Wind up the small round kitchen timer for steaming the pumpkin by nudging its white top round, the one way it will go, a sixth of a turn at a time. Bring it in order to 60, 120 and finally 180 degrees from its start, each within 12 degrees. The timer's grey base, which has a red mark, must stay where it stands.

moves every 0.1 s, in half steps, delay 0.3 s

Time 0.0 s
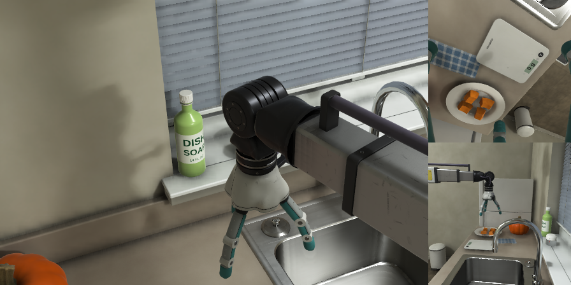C534 R508665427500600501537500407142t500418647i571541647m429541647e524604408

hold
Rt500508503i497498502m503498502
Rt500537510i482491507m517490507
Rt500569507i462482510m536479510
Rt500591489i451476507m547472507
Rt500579476i457479502m542475502
Rt500546478m526484499
Rt500518488i494497500m506497500
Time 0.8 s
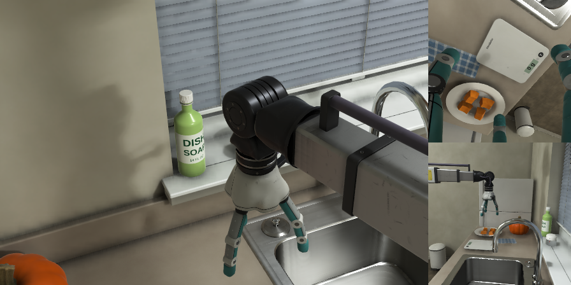C534 R508665427500600500537500407102t500453657i556534653m444533653e524604408

Rt500505496i498498499m502499499
Rt500494504i496496492m507497492
Rt500479512i491492474m507496473
Rt500473513i500496459m503499458
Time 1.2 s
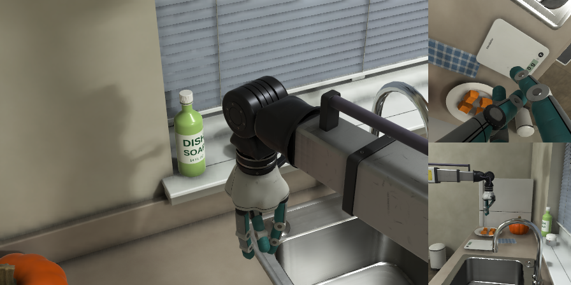C534 R508665427500600501537500407031t500529634i516514656m482510656e524604408

Ri506500464m494504462
Rt500482508i505504474
Rt500490504i502503490m498503492
Rt500496501i503502497m498502497
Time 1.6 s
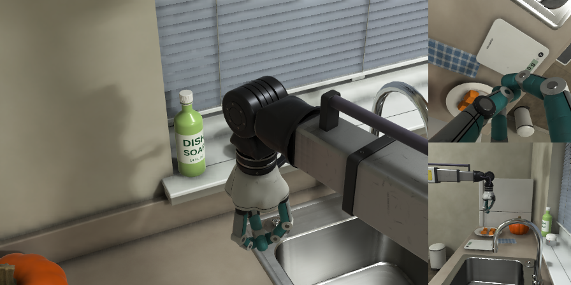C534 R508665427500600500537500407013t500520638i511505635m489504634e524604408

Ri502501498m499501498
R502500509501502502500
R502500523
R503500545504506505500i500500499
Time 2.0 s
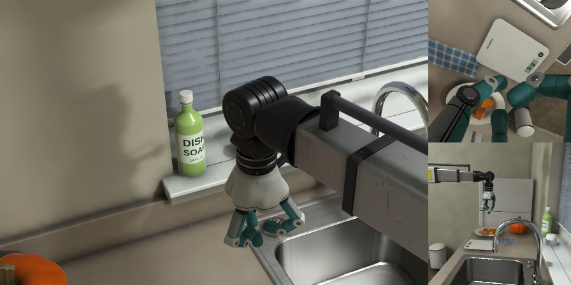C534 R508665427500600500537500407009t500502646i516509611m484509610e524604408

R503500565506508508500
R506498582509512508500
R509498596510512510500
R506496602510514510500
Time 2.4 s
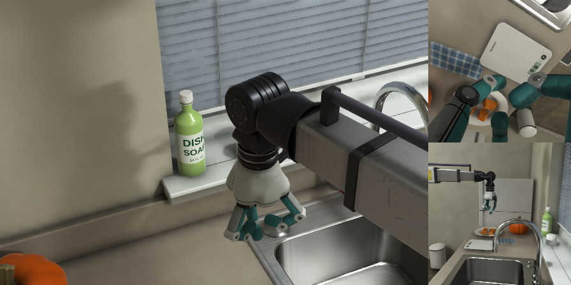C534 R508665432498600502535502406010t500500647i517509608m484510608e525604412

R507496604511514512500
R507496604511514512500
R509494603511514512500
R507494604511514512500
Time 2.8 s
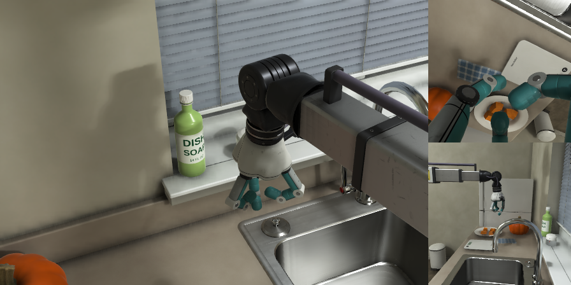C534 R509665452492599508526510404009t500500647i517509608m484510608e529604426

R507492604511514512500
R506492602510514510500
R509492603510514510500
R509490603511514512500
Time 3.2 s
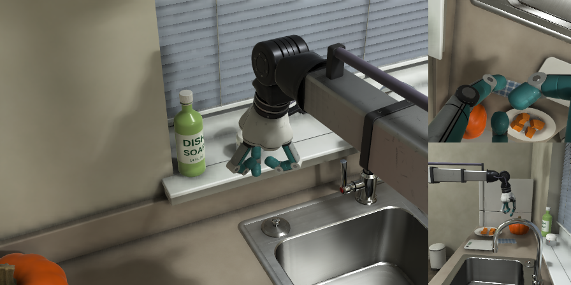C534 R510664474485597517515519403009t500500647i517509608m484510608e533604442

R509488603511514512500
R506488602511514512500
R507488604511514512500
R506488602511514512500
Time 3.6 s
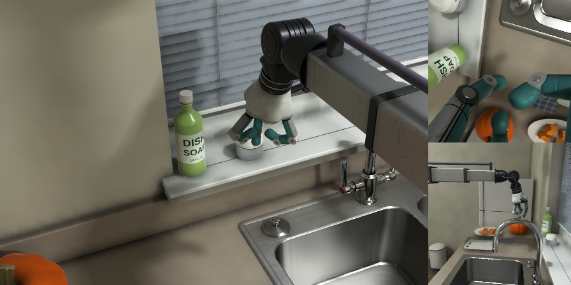C534 R512662496479595525503526404009t500500647i517509608m484510608e536604458

R507486604511514512500
R507486597510512510500
R507488587507512510500
R507488570506510508500
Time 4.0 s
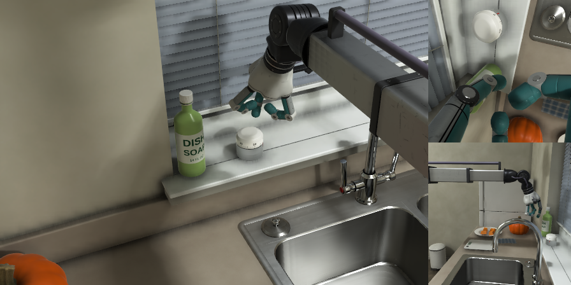C534 R513659518474590534491533406009t500500647i517509608m484510608e539604474

R502490550506508505500
R500494527505504504500
R500498510
hold
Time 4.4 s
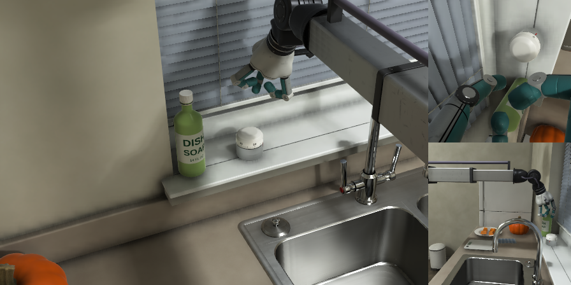C534 R514657537471587541481537409009t500500647i517509608m484510608e541604488

hold
hold
R500504500
R500516500e500516500
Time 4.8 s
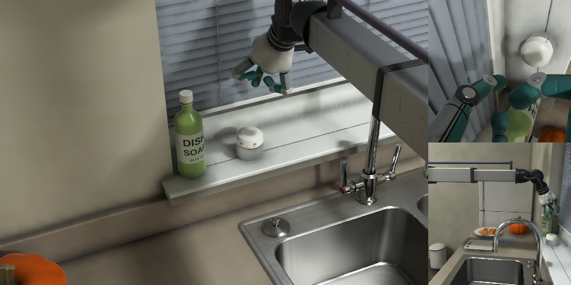C534 R514656540470585543479538410009t500500647i517509608m484510608e542604490

R500532500e500532500
R499548498e498542501
R499558498e496546505
R500560500e496546505
R500556500e498546504
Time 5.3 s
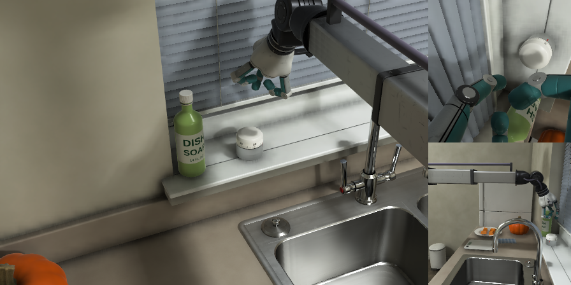C534 R514659540471585543479538410009t500500647i517509608m484510608e541607490

R500554500e500546500
R502554499e500546500
R500552500e500546500
R500544500e504546495
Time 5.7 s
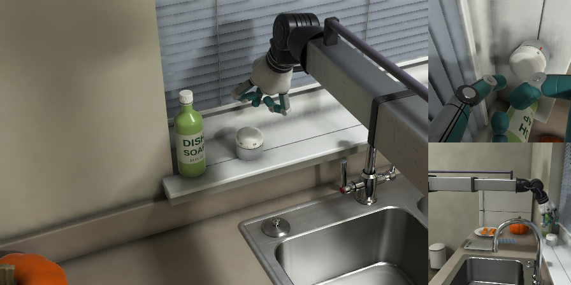C534 R514670540472586542479537410009t500500647i517509608m484510608e541617491

R500528500e504532495
hold
R500498500
hold
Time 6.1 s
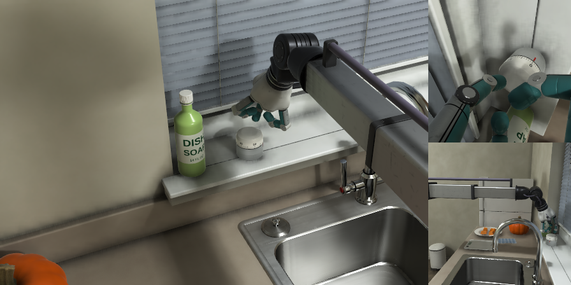C534 R514680540471586543479538410009t500500647i517509608m484510608e541627491

hold
hold
R494500499
R489502498497500500500
R480504497496500498500
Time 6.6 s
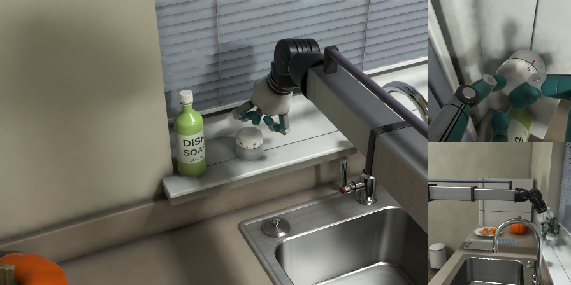C534 R514681540471585543479538410009t500500647i517509608m484510608e542629490

R477504499
R479502498498500497500
R486502498496500498500
R492504499496500498500
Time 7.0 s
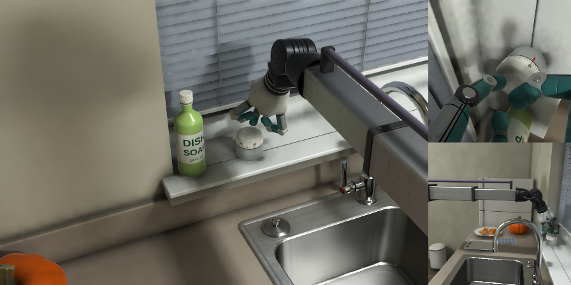C534 R512681540471586542479537410009t500500647i517509608m484510608e539629491

R497506502495500496500
R500508503494500495500
R498506504494500495500
R500506503
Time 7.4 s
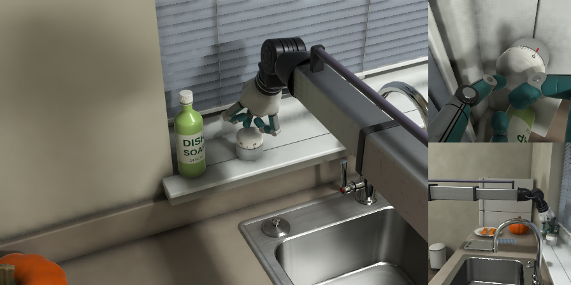C534 R508682540472587540479536409009t500500647i517509608m484510608e535628492

hold
R498506501497500500500
hold
R500506503
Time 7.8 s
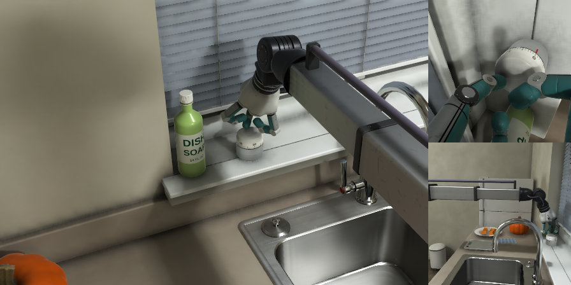C534 R508683540475589538480534408010t500501646i517509608m484510608e534628494

R502506503
R505506504t500499501
R510506503
R514506502
R514506499
R513506498
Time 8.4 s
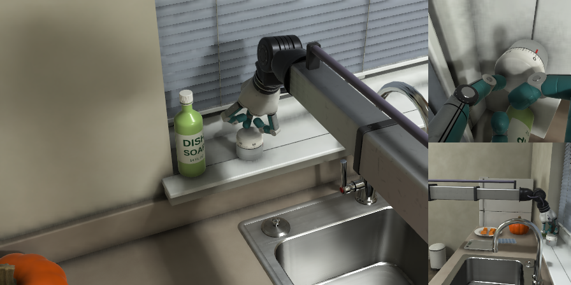C534 R508683540475589538480533408009t500500646i517509608m484510608e534629495

R510506497
R508504497
R503502498500500500500
R503500498501500502500
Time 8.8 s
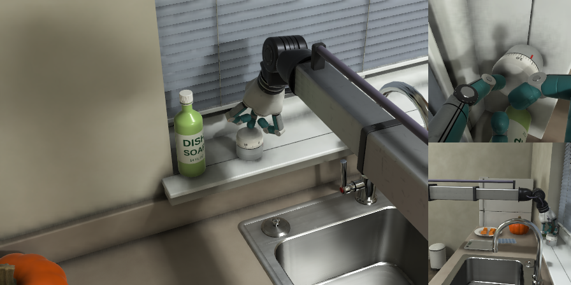C534 R511683540475589538480533408009t500500646i517509608m484510608e536629494

R503496498505500504500
R502492499509500506500
R496490501509500506500t500501500
R490490500506500505500
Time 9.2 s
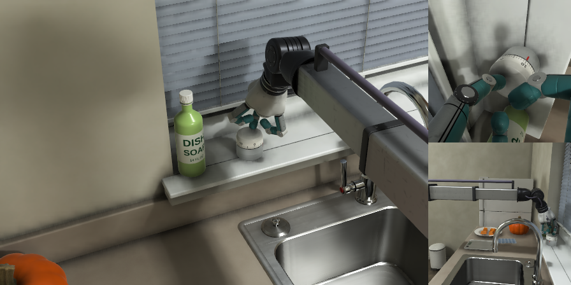C534 R512683539474589538480534408010t500500647i517509608m484510608e538628492

R485494503
R485498503
R486500505499500498500
R490502503498500497500
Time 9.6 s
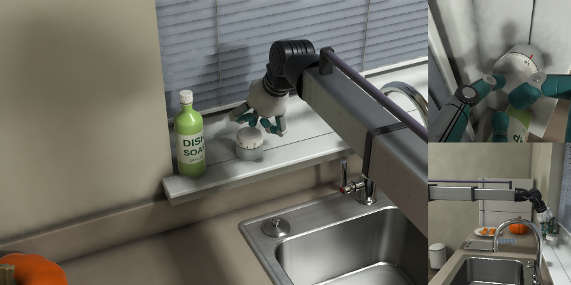C534 R511681539471585543479538410009t500500647i517509608m484510608e539629489

R494502502
hold
hold
R500504500495500496500
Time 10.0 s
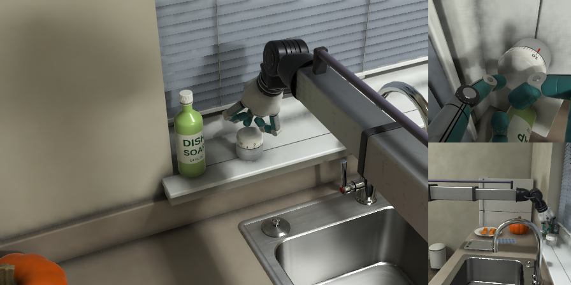C534 R508681540471586543479538410009t500500647i517509608m484510608e536629490

R500510500491500494500
R498510504491500494500
R498508504493500498500
R501506504496500498500t500499500
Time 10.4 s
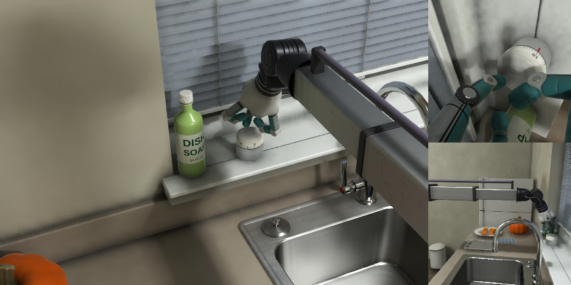C534 R508682540472587542479537409009t500500647i517509608m484510608e536628491

R505506504
R510506503
R513506500
R514504499
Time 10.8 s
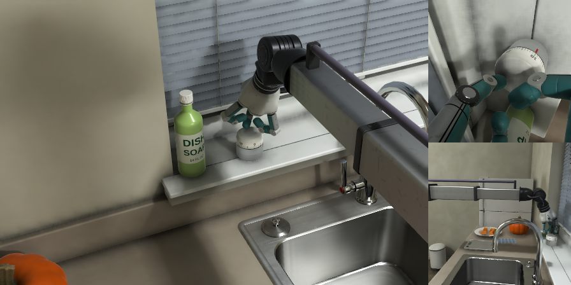C534 R508683540475589538480533408010t500501646i517509608m484510608e534628495

R513504498
R512504496
R509504496
R505502496500500500500
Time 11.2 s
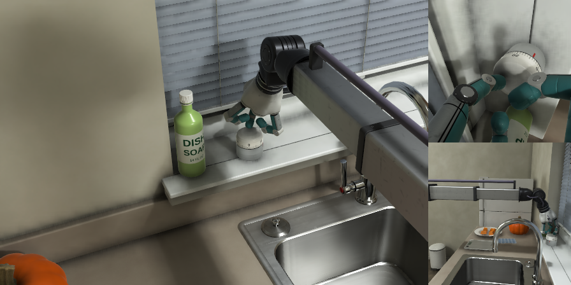C534 R510683540475589538480534408009t500500646i517509608m484510608e536628494

R503500498501500502500
R502496499505500504500
R502492499506500505500t500500501
R496488498508500507500
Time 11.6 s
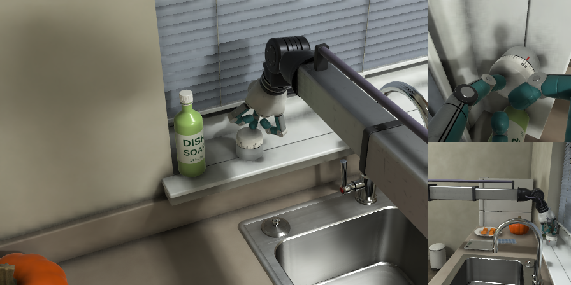C534 R512683539474589538480534408009t500500646i517509608m484510608e538629493

R490490500506500505500
R485494503t500500499
R484498505
R486500505499500498500
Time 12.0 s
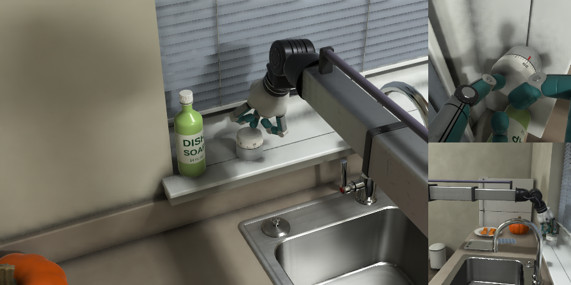C534 R512682539471586542479537410009t500500647i517509608m484510608e540629490

R490502503498500497500
R494502502
hold
hold
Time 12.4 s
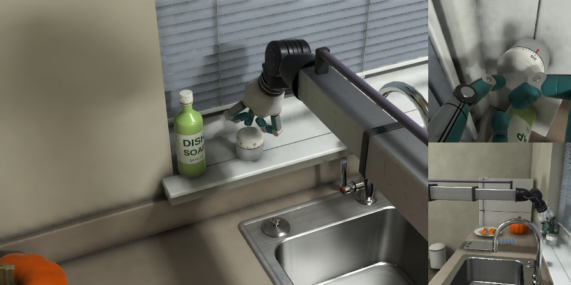C534 R509681540471585543479538410009t500500646i517509608m484510608e537629490

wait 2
R500504500496500498500
R500508500491500494500
R498510504491500494500
R499508506494500495500
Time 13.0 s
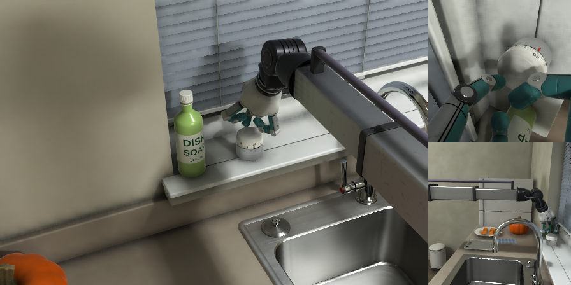C534 R508681540472586542479537410009t500500646i517509608m484510608e536629491

R502504503496500498500
R504504502t500500501
R510504503
R513504500
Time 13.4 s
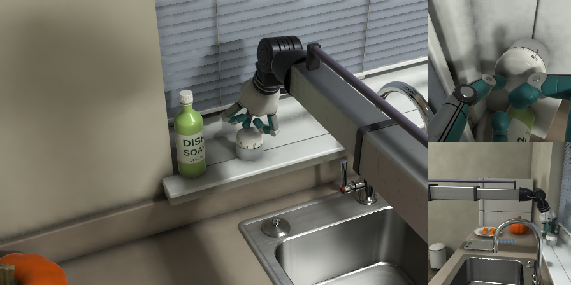C534 R508683540475589538480534408009t500500646i517509608m484510608e534628494

R514504499
R512504496t500500501
R511504494
R508504497
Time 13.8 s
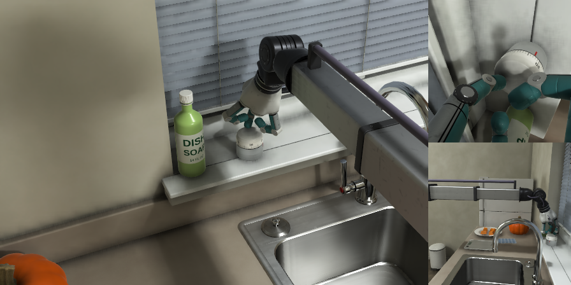C534 R509683540474589538480533408009t500500646i517509608m484510608e535628495

R505504496500500500500t500500501
R503500498501500502500
R500496497505500504500
R502492499509500506500
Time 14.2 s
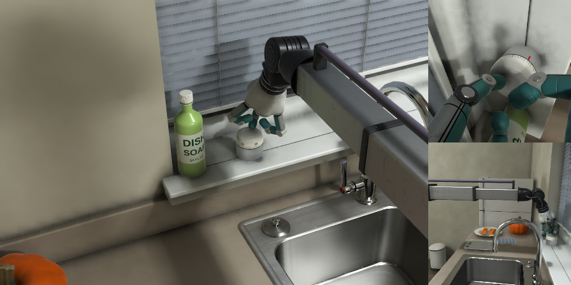C534 R512683539474589538480533408009t500500646i517509608m484510608e537628493

R502488499510500507500
R500486497509500506500t500500499
R499492498505500504500
hold
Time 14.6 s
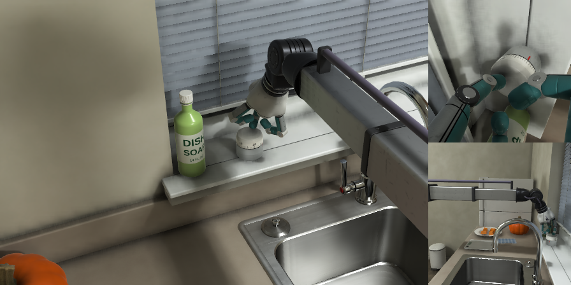C534 R512682539472587541479536409009t500500647i517509608m484510608e539629490

R500498500
hold
R502498496
R507496485503500500500
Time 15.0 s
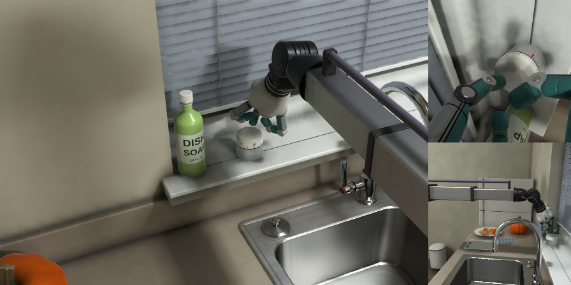C534 R512680539470584544478539411009t500500646i517509608m484510608e541628488

R513494468506500501500
R522490442511502502500
R530486423514502502500
R533484413514502502500
R533484416513502500500
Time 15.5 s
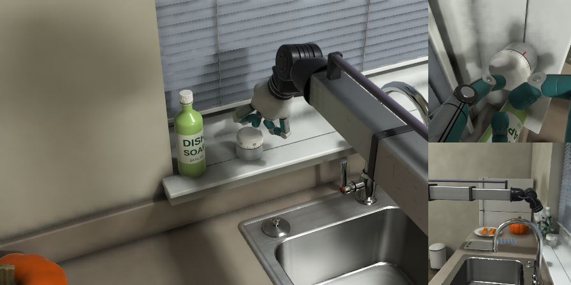C534 R514679534469583547478541412009t500500647i517509608m484510608e542628484

R526488434510502500500
R518490454507500500500
R509496478
R502498493
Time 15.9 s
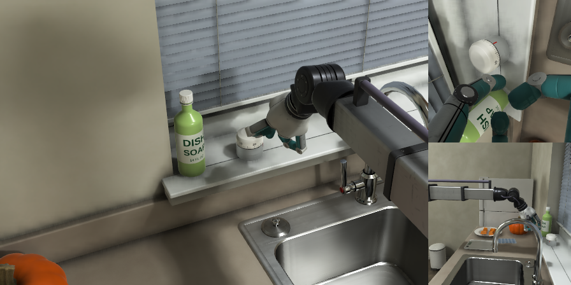C534 R521676517469577555476550417009t500500647i517509608m484510608e549629463

hold
hold
Ri500500501m500500501
Rt500488504i503502511m497502511
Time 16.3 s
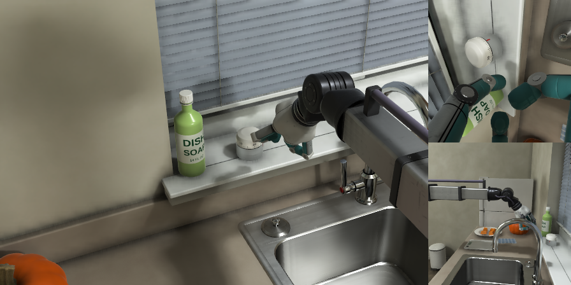C534 R523675513469576557476552418009t500500647i517509608m484510608e551628455

Rt500467509i517510531m482510531
Rt500437505i540523538m460523538
Rt500432496i548528526m451528526
R500500500i535521509m465520509
hold
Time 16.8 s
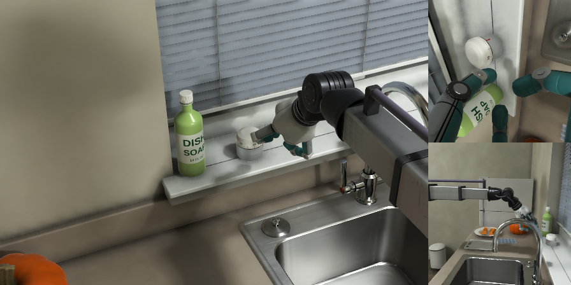C534 R523675513469576557476552418036t500479653i525514630m475515630e551628455

Rt500492497i508505498m492504498
hold
Rt500498499
hold
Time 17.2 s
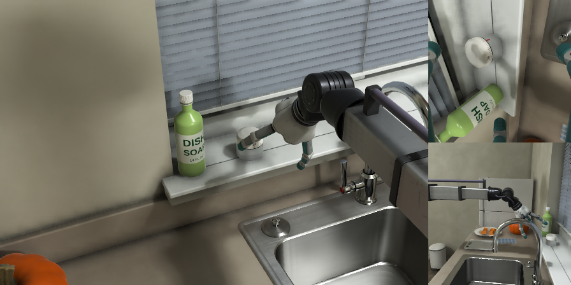C534 R523675513469576557476552418140t500420648i567539647m434539648e551628455

hold
hold
hold
hold
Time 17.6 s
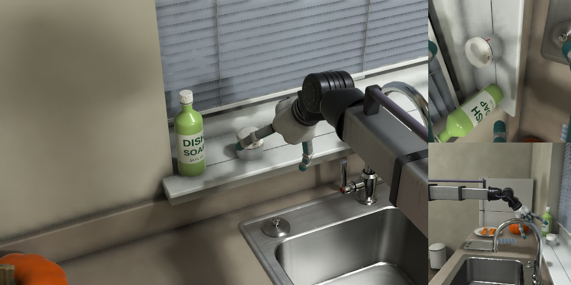C534 R523675513469576557476552418142t500418646i571541646m429541646e551628455

hold
hold
hold
hold
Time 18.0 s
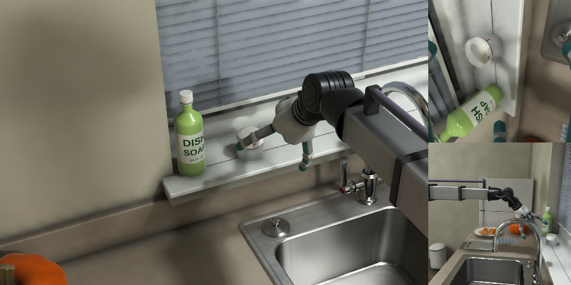C534 R523675513469576557476552418142t500418646i571541646m429541646e551628455

done
